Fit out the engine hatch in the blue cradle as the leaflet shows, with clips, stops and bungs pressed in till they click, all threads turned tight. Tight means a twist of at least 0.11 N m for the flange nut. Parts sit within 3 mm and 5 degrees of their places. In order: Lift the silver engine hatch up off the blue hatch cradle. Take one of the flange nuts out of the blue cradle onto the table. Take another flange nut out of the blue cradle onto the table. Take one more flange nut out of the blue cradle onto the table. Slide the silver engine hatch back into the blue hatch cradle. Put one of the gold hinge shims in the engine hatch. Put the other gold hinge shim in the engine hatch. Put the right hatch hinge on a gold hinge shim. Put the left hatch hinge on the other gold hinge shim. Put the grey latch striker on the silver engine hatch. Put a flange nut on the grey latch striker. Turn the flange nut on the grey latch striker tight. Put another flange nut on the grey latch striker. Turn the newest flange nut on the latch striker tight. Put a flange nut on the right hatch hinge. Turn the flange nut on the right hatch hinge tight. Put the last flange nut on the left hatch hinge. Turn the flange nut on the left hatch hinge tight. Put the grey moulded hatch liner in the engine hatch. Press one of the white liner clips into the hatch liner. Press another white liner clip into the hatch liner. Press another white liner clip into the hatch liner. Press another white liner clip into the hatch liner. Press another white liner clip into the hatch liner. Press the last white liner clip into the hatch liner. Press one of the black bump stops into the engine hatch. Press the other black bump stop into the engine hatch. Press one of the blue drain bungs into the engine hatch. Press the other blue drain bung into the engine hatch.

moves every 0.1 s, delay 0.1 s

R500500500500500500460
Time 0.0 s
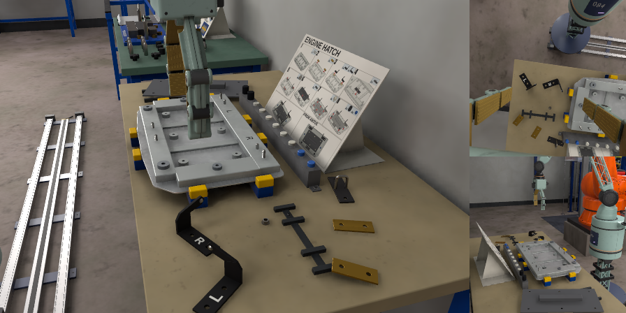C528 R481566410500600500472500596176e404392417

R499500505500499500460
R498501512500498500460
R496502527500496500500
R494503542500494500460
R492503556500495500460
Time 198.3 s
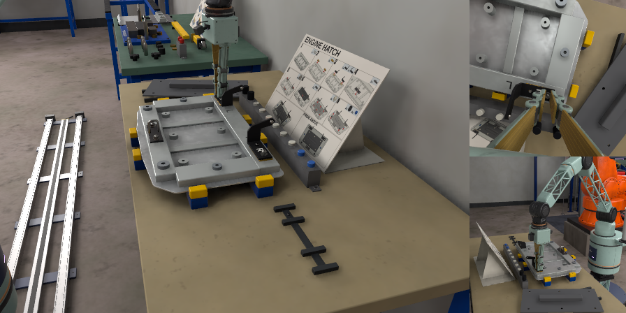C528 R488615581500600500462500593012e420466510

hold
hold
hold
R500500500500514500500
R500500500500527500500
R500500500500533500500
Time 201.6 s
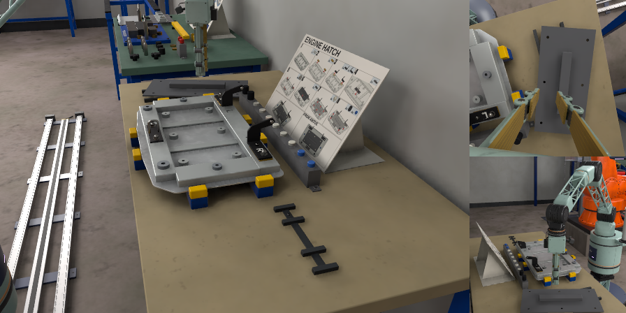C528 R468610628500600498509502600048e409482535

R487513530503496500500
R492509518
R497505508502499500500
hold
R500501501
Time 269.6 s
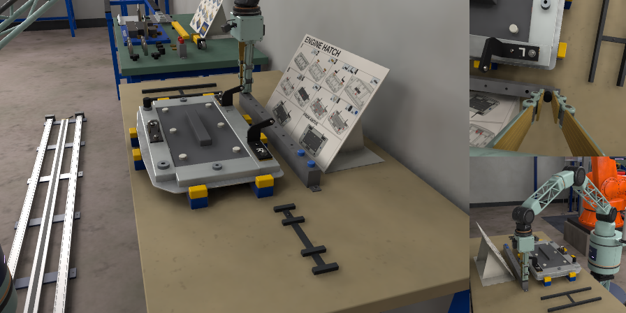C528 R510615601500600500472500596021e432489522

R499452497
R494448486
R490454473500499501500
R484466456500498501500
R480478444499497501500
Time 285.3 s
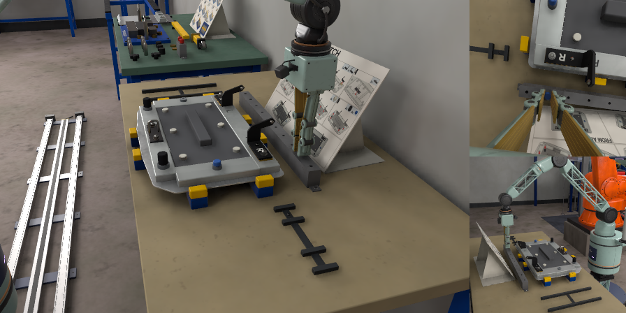C528 R543616486500600500472500596017e450465458

R496450504
R487448513
R478457525
R466473538499501501500
R457486547
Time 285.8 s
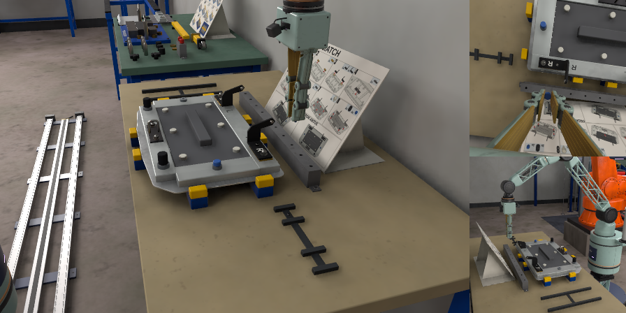C528 R535594495501600500472500596017e437453460

R452499552500501501500
R452505553500501501500
R452510552501501502500
R453512552501501502500
R452512552
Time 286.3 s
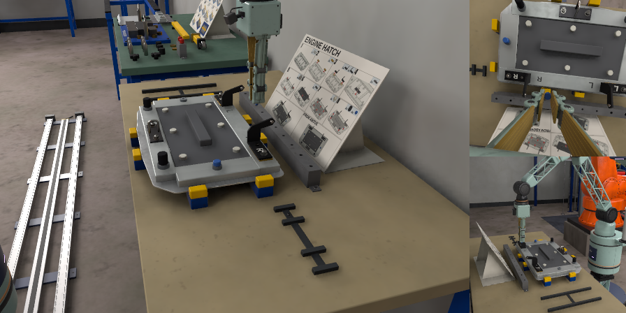C528 R510597522501600499474502597017e423448473

R452512552501501501500
R453512551
R453513552502501502500
R453513552
R452513552
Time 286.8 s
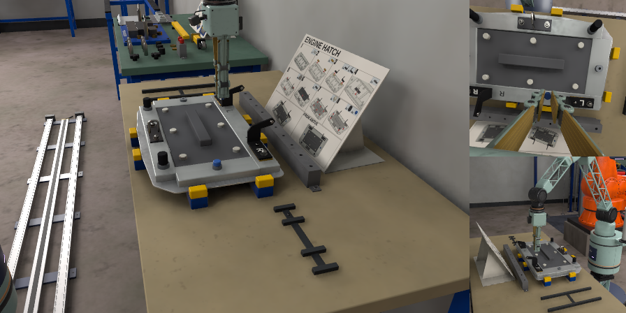C528 R488602546501600499476502597017e415447485

R452512551
R454512550
R459511546502498501500
R465510539501497501500
R475507528502497501500
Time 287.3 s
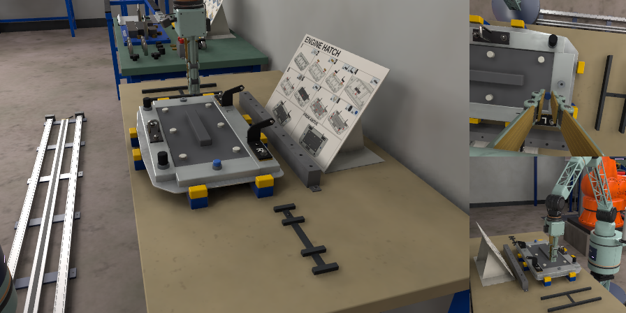C528 R465608571501600499474502597017e405450500

R485505517502498502500
R493501507
R499500502501499501500
R501500500
hold
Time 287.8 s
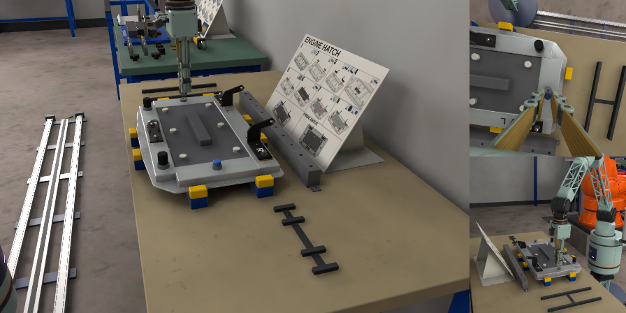C528 R459610577500600500472500596017e402451505

hold
hold
R496501498
R492503497
R493506498
R497508499
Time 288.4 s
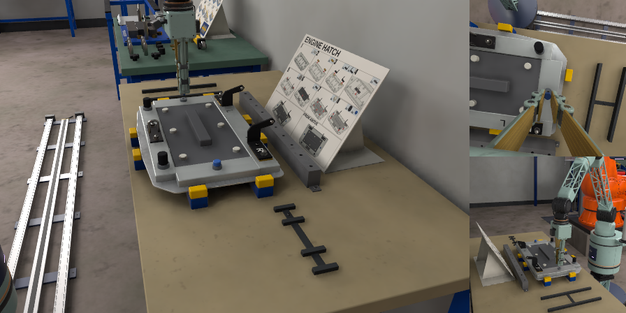C528 R457611576500600500472500596017e401451505

R499509500
R500508500
R500508500
R500508500
R500510500
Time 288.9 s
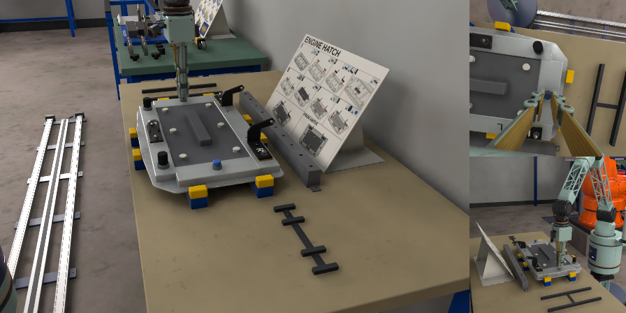C528 R457614576500600500472500596017e402452506

R500512500
hold
R500508500
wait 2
R500503500
R500498500
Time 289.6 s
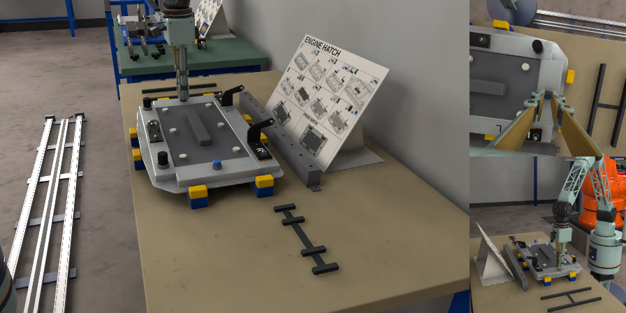C528 R457615576500600500472500596017e402453507

hold
R500497500
hold
hold
R500498500500500500512
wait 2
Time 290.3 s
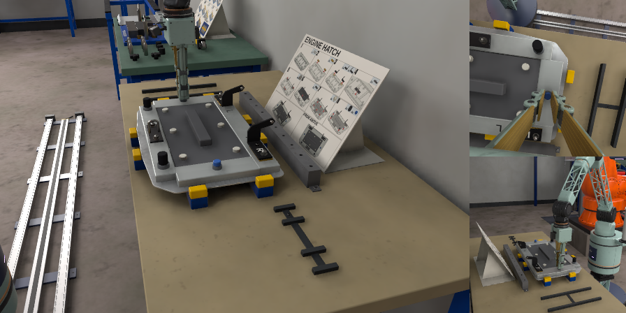C528 R457615576500600500472500596023e402453507

hold
hold
R500500500
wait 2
R500491500
R500480500
R500461500
R498448497500500500540
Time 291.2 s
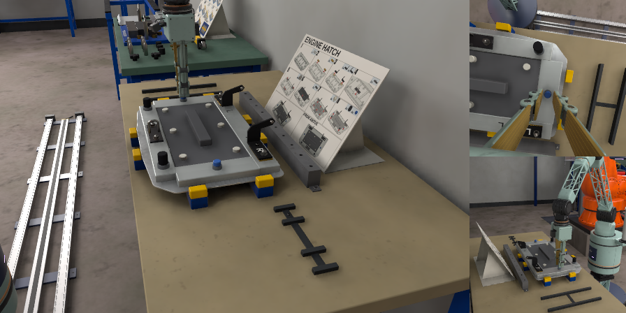C528 R457609576500600500472500596029e399449503

R488439485500500500540
R478440472500500501540
R474447467500500501540
R476459469499500501540
R482473478498500501529
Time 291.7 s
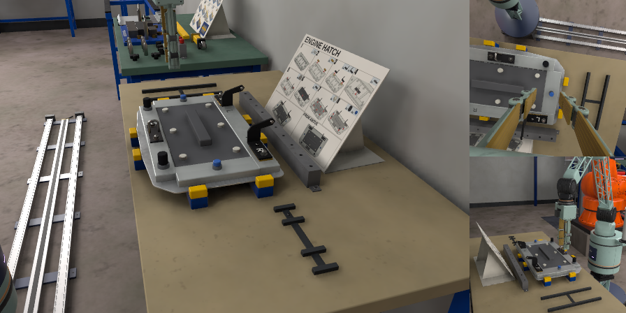C528 R450583567501600502472499596071e387435487

R489484486
R495493494
R498499498
hold
hold
